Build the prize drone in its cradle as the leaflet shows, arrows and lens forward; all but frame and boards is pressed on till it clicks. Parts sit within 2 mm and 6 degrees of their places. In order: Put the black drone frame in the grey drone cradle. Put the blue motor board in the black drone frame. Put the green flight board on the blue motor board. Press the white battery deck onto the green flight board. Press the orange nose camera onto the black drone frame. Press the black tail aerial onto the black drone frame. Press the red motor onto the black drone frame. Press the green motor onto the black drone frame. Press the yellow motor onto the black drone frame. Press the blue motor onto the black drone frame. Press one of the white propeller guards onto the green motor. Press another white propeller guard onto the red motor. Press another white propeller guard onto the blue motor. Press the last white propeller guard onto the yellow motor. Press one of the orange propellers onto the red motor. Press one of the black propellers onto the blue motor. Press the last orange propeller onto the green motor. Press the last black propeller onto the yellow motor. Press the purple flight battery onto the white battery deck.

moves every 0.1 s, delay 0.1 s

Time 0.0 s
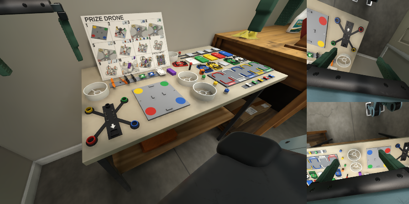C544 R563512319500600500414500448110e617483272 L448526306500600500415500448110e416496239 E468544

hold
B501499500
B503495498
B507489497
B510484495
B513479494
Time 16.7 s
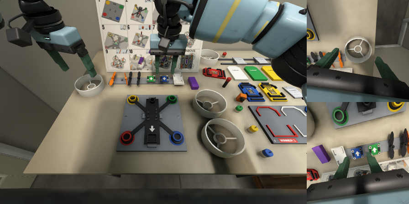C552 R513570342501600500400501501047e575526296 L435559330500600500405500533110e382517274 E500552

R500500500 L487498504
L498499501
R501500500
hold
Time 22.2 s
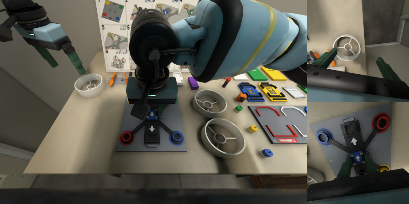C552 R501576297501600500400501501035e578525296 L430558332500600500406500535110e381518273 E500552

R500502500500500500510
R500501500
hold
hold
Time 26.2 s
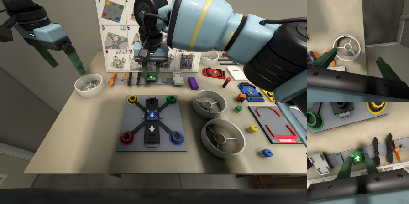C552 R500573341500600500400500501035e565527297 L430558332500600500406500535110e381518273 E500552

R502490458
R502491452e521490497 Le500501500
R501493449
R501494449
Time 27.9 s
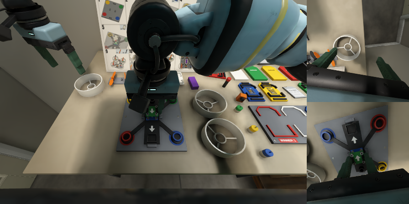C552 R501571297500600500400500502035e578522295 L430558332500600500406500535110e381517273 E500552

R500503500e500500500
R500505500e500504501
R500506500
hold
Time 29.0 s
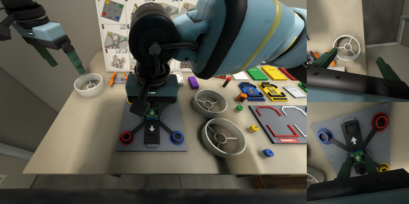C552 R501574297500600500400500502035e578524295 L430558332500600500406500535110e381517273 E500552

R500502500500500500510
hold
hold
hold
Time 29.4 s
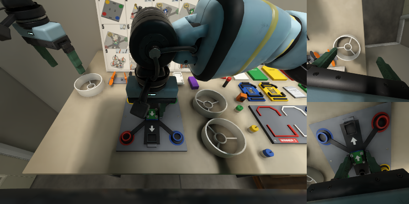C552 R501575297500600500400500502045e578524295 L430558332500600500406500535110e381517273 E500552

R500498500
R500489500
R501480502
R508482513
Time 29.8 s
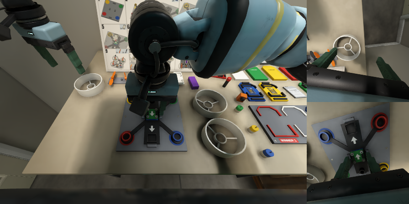C552 R501570298500600500400500502045e578522295 L430558332500600500406500535110e381517273 E500552

R516489526
R521494536
R524497540
R526498542501500500500e514502497
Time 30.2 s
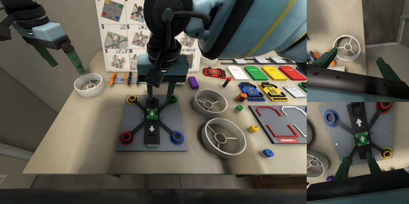C552 R510566312500600499400500502045e584523294 L430558332500600500406500535110e381517273 E500552

R526498542501500500503e511499497
R525497542
R525498543
R525501542
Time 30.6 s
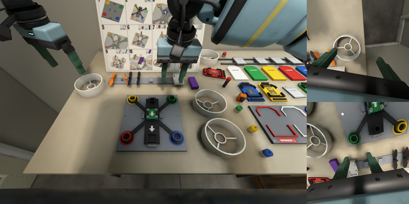C552 R522566330500600500400500502048e588524293 L430558332500600500406500535110e381518273 E500552

R522504537
R515510524
R506515511
R502512504
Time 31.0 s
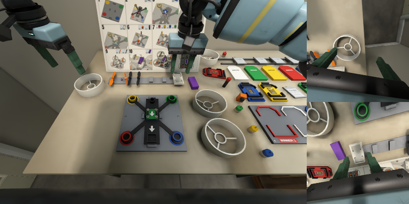C552 R529570341500600499400500502048e588526293 L430558332500600500406500535110e381517273 E500552

R500505501
hold
hold
hold
hold
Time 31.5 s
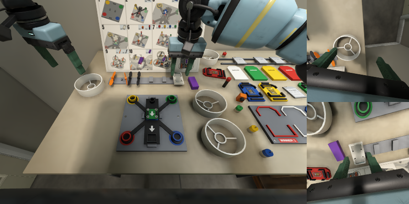C552 R529571342500600500400500502048e588527293 L430558332500600500406500535110e381517273 E500552

R499506500
R499512500501499500500
R500514499
R500512500
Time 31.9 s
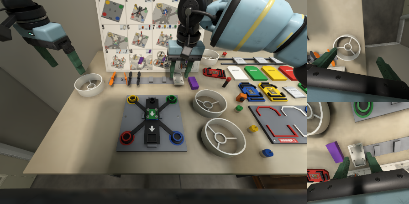C552 R528575342500600501400500501048e589529294 L430558332500600500406500535110e381517273 E500552

R500508500
hold
R500501500
R500501500500500500460
R500500500499500500460
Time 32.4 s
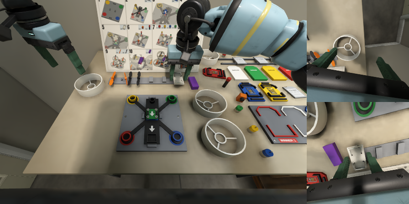C552 R528577342500600501400500501048e589530294 L430558332500600500406500535110e381517273 E500552

R500500500499500500460
R500500500500500500490
R500499500500500500490
R500492500500500500490
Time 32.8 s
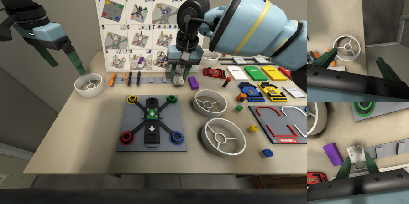C552 R529577342500600500400500501039e588530294 L430558332500600500406500535110e381517273 E500552

R499485498
R493484488
R485488476
R479491466e501490498
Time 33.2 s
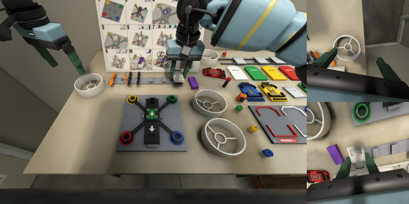C552 R525571336500600500400500501039e588527293 L430558332500600500406500535110e381517273 E500552

R477493460
R476494459
R475495459
R475495459
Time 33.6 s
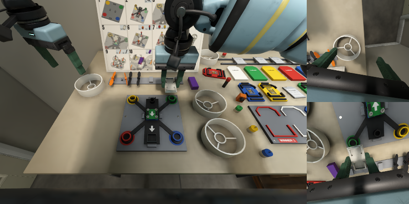C552 R514569319501600501400501501039e586524293 L430558332500600500406500535110e381518273 E500552

R476495459
R476496460499500500500
R477498462e484493502
R483505473e486497502
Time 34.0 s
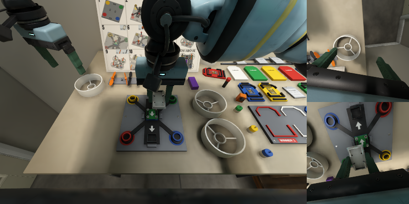C552 R504567301500600501400500501039e580521294 L430558332500600500406500535110e381518273 E500552

R491511486e492503502
R497510494e498503501
R499504498e501501500
R500501499 Le501497500
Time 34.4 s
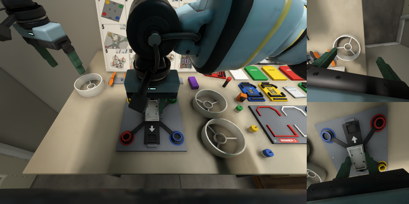C552 R501570297500600500400500501039e578521295 L430557332500600500406500535110e381517273 E500552

hold
hold
hold
hold
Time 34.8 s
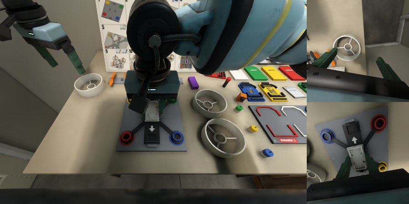C552 R501571297500600500400500501039e578521295 L430558332500600500406500535110e381517273 E500552

hold
R500501500
R500502500501501501500
R500505500
R500507500
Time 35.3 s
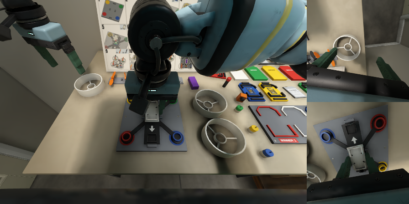C552 R501572297500600501400499502039e578522295 L430558332500600500406500535110e381517273 E500552

R500509501
R500510500
R500511500
R500509500
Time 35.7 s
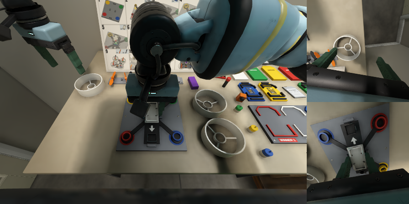C552 R501573297499600502400499502039e578523295 L430558332500600500406500535110e381517273 E500552

R500504500
R500498500
R500497500
hold
hold
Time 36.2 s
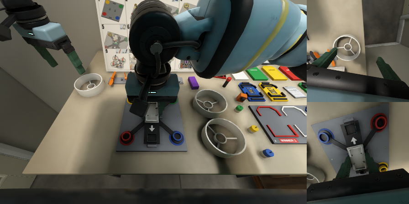C552 R501572297500600501400500502039e578522295 L430558332500600500406500535110e381517273 E500552

hold
R500501500
R500502500500500500510
R500502500
hold
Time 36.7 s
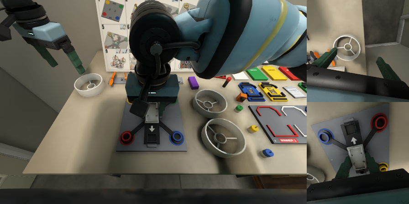C552 R501573297500600501400500502049e578523295 L430558332500600500406500535110e381517273 E500552

hold
R500498500
R500488500
R503478501
R517481504500502500500
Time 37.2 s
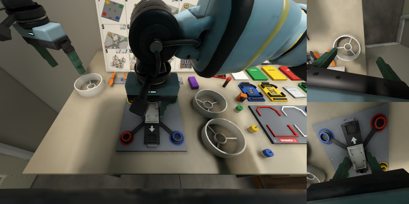C552 R501569297500600501400500502049e579520294 L430558332500600500406500535110e381517273 E500552

R533489508500505500500
R545495511500507500500
R550498512500508500497
R552499512500508499500e545504482
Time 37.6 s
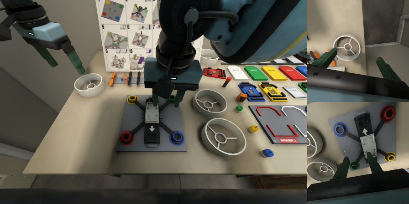C552 R517565301499600501401499510049e595521289 L430558332500600500406500535110e381517273 E500552

R553499513500508499495e543503479
R552499512499508499500e542505477
R552499512499508500500e539506475
R552499513500508500500
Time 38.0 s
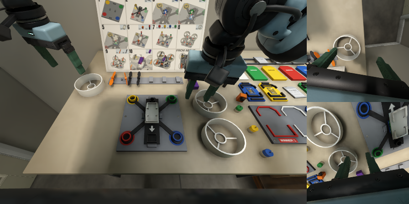C552 R540564306500600500402500522042e614524279 L430558332500600500406500535110e381517273 E500552

R552499513500508499496
R552499513500508499500
R552499513500508499500
R551500512500508499500e522504475
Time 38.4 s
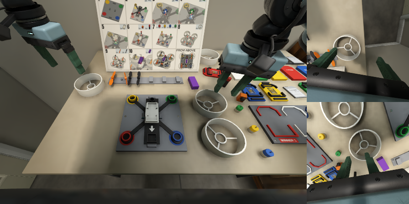C552 R563563311500600500406500534038e627527268 L430558332500600500406500535110e381517273 E500552

R548504511500507499495e519504477
R533511508500505500500e513507484
R516517504500503500500e507508492
R506513502e503506497
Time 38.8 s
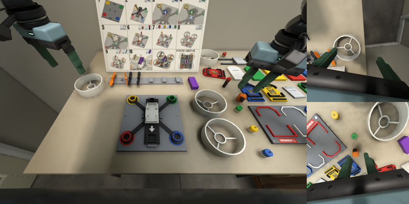C552 R581567315500600500410500543033e633530260 L430558332500600500406500535110e381517273 E500552

Re501501499
R500500500
R500500500
hold
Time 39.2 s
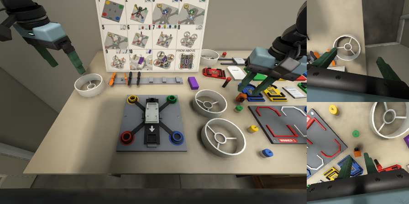C552 R582569315500600500410500543033e633531260 L430558332500600500406500535110e381517273 E500552

hold
R499507499
R499514498500501500500
R500516498
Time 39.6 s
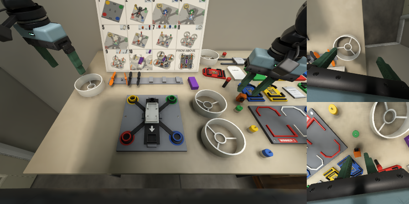C552 R581572315500600500410500543033e634532260 L430558332500600500406500535110e381517273 E500552

R500513499
R500509500
hold
R500501500
